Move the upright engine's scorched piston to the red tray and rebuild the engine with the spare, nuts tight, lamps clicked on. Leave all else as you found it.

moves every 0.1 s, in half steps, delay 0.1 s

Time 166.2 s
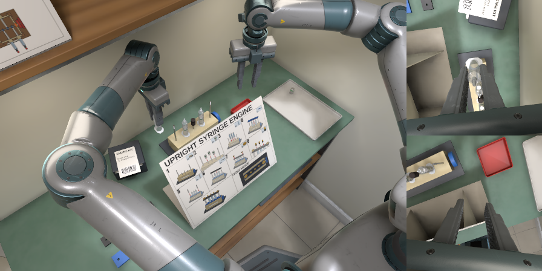C556 R530674416501600499599499511038e614610406 L455683382500600500435500576021e439614298

R414552502503546503500 L402502411e453510414
R417548499503546503500 L403502413e459510417
R422544496503548503500 L408500417e466510421
R428540490501548501500 L426500432
R435538486501548501500 L449498452
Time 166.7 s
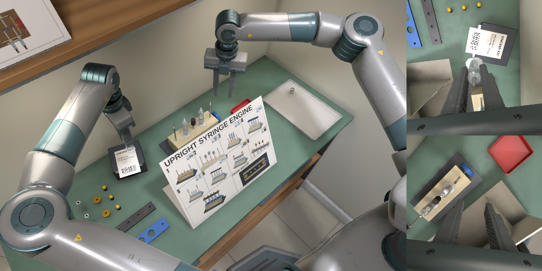C556 R514684416501600500598499478038e600614403 L436683366500600500435500576021e431616282

R436534485501546501500 L474498475
R439534485501546501500 L491498489
R439532482501546501500
R439530482501546501500
R439530482501546501500
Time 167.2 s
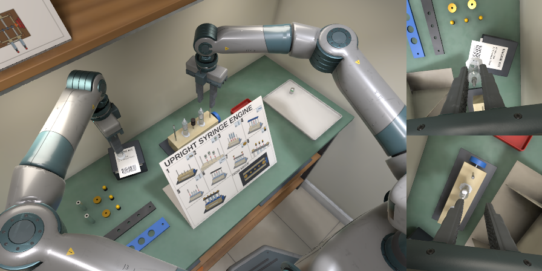C556 R498692413501600500582499443038e582620397 L431684361500600500435500576021e428617276

R442530482501544501500
R455524486501534501500
R467516490501524501500
R486508494501514501500
hold
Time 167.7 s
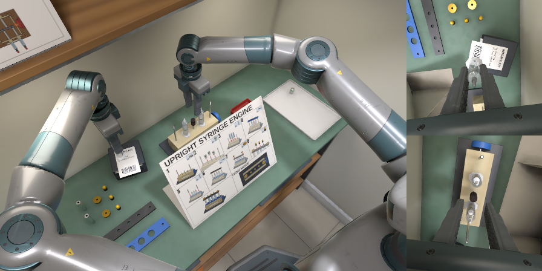C556 R488697410501600500566500425038e572624392 L430684361500600500435500576021e428617276

R501500499
R503498500
hold
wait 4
R507496499 L506496500
hold
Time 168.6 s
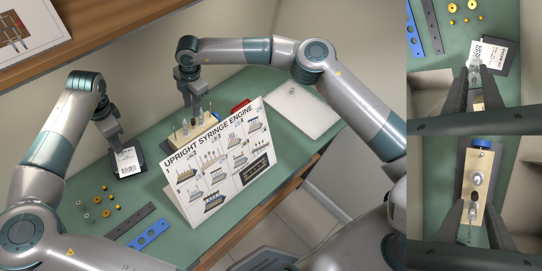C556 R488698410500600501565500424038e571624392 L431684361500600500435500576021e429617276

R507496499
hold
hold
hold
R503508497
R503520497499500501500
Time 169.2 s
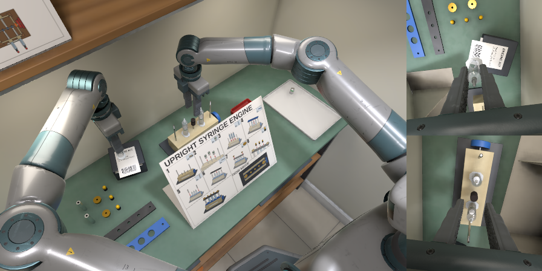C556 R488698410500600501565500424038e572624392 L431683361500600500435500576021e429617276

R503544497e489524500
R503560500
R501572499
R503574497
R504562499
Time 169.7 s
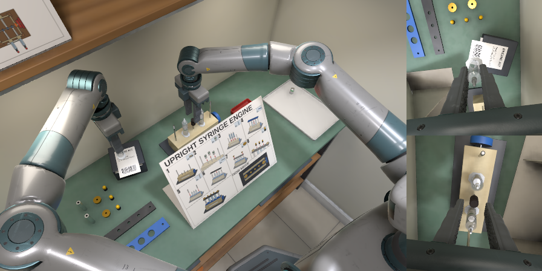C556 R488711410500600500565500424038e571630393 L431684361500600500435500576021e429617276

R504542499
R504522499
hold
hold
R503498500500500500472
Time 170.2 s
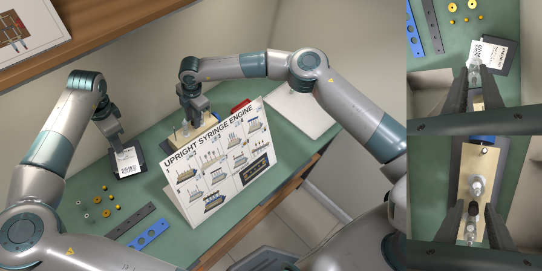C556 R488717410500600500565500424038e571633394 L431683361500600500435500576021e429617276

hold
hold
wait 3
R503482497
R503462497
R504426499
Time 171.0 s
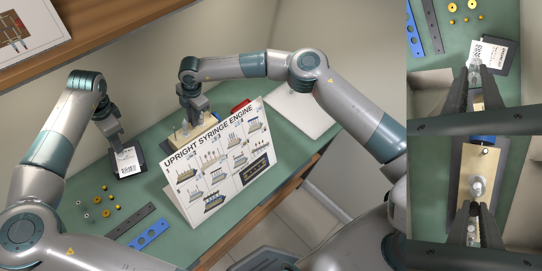C556 R488716410500600500565500424016e571632393 L431684361500600500435500576021e429617276

R504400499
R506390500
R508402500
R521428510
R538452518
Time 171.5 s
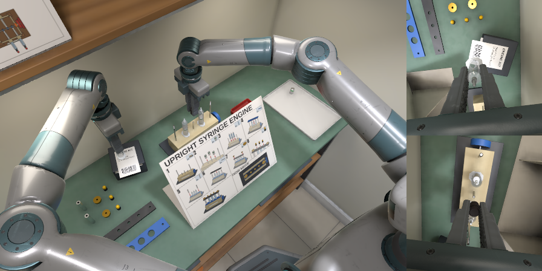C556 R488697410500600500565500424016e572623392 L431683361500600500435500576021e429617276

R565476534
R586490546
R603498555
R612502560e594494542
R616504562
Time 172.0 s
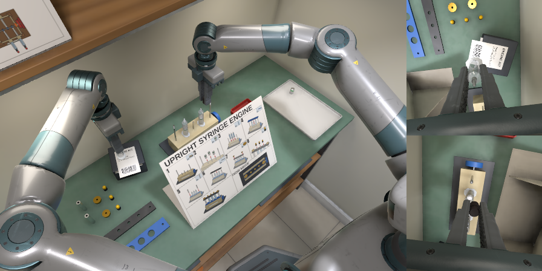C556 R504692419499600500565500424016e590618401 L431683361500600500435500576021e429617276

R615510560
R609530558
R602552553
R591576548
R581590543
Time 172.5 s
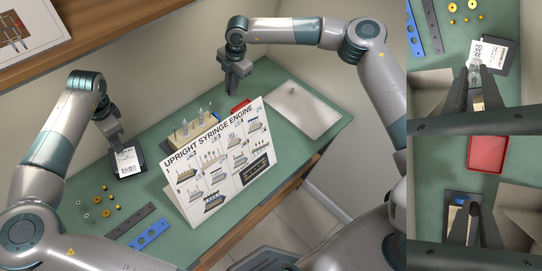C556 R525697431500600500565500424016e608620407 L431683361500600500435500576021e429617276

R574598539
R572600538
R565598534e537550511
R557592528e528548508
R538574518
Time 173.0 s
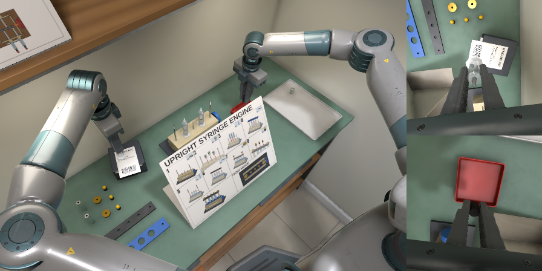C556 R543720441500600499565500424016e621633412 L431683361500600500435500576021e428617276

R521556510
R508532503
hold
hold
hold
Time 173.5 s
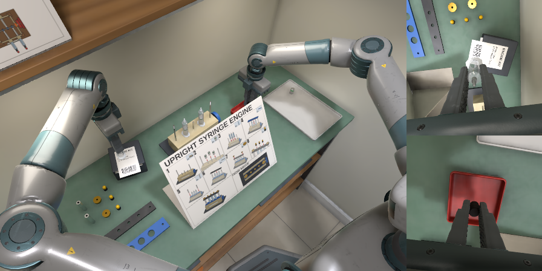C556 R546730443500600500565500424016e623637412 L431683361500600500435500576021e429617276

hold
hold
hold
R499498499
hold
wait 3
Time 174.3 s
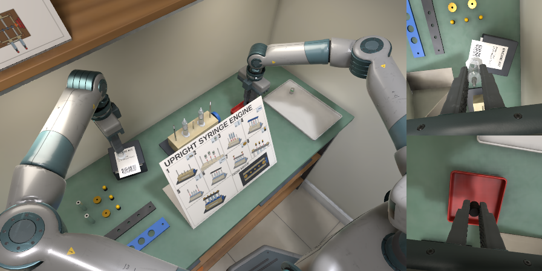C556 R546730443500600500565500424016e622637412 L431683361500600500435500576021e429617276

R503510494
R501524493
R503544492
R503556494
R503550497
R501536499
